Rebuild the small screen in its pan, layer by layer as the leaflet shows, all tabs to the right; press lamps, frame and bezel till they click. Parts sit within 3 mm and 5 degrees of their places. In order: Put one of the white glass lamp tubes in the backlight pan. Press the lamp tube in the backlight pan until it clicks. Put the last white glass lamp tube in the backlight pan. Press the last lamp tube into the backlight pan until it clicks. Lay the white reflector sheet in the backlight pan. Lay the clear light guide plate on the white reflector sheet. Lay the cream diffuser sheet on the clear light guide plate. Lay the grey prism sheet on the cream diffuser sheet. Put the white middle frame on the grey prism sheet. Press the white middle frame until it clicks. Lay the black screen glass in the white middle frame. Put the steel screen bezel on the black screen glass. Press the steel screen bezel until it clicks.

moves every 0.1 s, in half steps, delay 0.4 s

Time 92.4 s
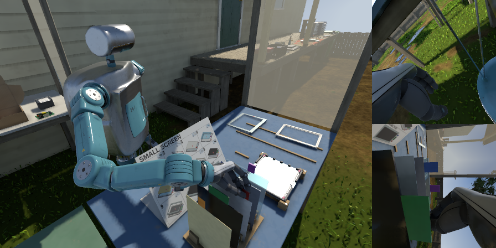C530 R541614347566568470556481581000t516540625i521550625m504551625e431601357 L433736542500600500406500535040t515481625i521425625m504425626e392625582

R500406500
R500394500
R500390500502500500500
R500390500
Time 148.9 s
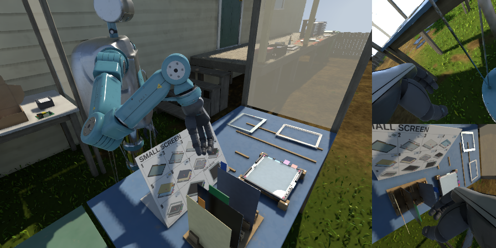C530 R497580345508575435551553568026t515526625i521567626m504568625e428570362 L422706555500600500401500510040t515481625i521425625m504425626e366596579

B462491458
B469492465
B475493472
B482495480
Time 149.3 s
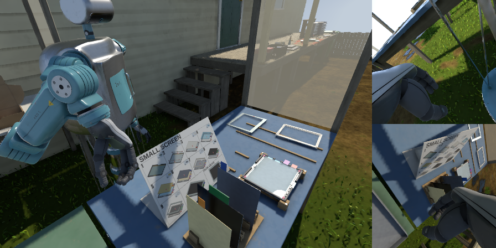C530 R448580325497575434562553558026t515526625i521567626m504568625e383571353 L411706545500600500404500528040t515481625i521425625m504425626e360596578

B490497488
hold
hold
hold
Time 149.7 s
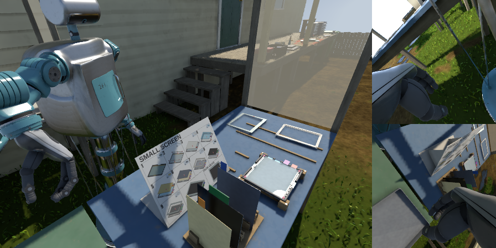C530 R421580318491575435567553552026t515526625i521567626m504568625e359570352 L405706540500600500407500536040t515481625i521425625m504425626e357596577

hold
hold
hold
hold
